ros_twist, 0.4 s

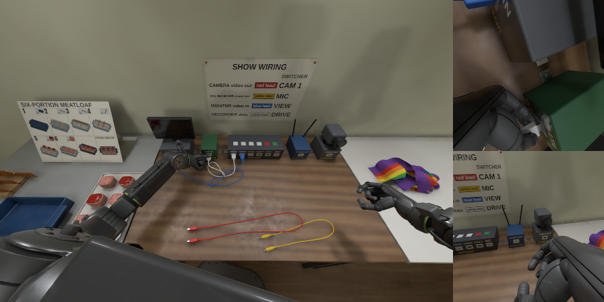R 406 -310 208, 14 64 -76, 97 -25 -4, 10, tips 15 23 91, 15 56 92, 5 36 62, -8 34 55, -18 33 50. L 567 229 38, 67 -72 -17, -12 -33 94, 6, tips 7 -28 103, 17 -47 105, 6 -45 105, -8 -34 49, -17 -29 51. Base. Camera 123 20 638, 64 16 -76, 25 -97 0

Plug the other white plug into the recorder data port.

right_twist: {linear: {x: 0.002, y: 0.000, z: -0.001}, angular: {x: 0.00, y: 0.00, z: 0.00}}
right_gripper: {position: 0.010}
right_thumb: {thumb_x: 0.000, thumb_y: 0.000, thumb_z: 0.000}
right_index: {index_x: 0.000, index_y: 0.000, index_z: 0.000}
right_middle: {middle_x: 0.000, middle_y: 0.000, middle_z: 0.000}
right_ring: {ring_x: 0.000, ring_y: 0.000, ring_z: 0.000}
right_little: {little_x: 0.000, little_y: 0.000, little_z: 0.000}
left_twist: {linear: {x: -0.022, y: 0.000, z: -0.012}, angular: {x: 0.00, y: 0.00, z: 0.00}}
left_gripper: {position: 0.000}
left_thumb: {thumb_x: 0.000, thumb_y: 0.000, thumb_z: 0.000}
left_index: {index_x: 0.000, index_y: 0.000, index_z: 0.000}
left_middle: {middle_x: 0.000, middle_y: 0.000, middle_z: 0.000}
left_ring: {ring_x: 0.000, ring_y: 0.000, ring_z: 0.000}
left_little: {little_x: 0.000, little_y: 0.000, little_z: 0.000}
cmd_vel: {linear: {x: 0.001, y: 0.000}, angular: {z: -0.002}}
